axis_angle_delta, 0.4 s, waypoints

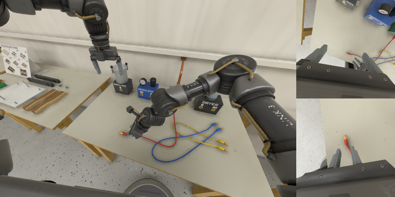R 384 133 938, 11 56 -82, 98 -18 0, 30. L 576 262 1170, 0 0 -100, 0 -100 0, 110. Base. Camera 132 9 1431, 71 8 -70, 11 -99 0

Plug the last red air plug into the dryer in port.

right position: 1.1 4.4 -7.0; rotation: 0.22 0.16 0.96 0.4
base: 0.0 0.0 0.0
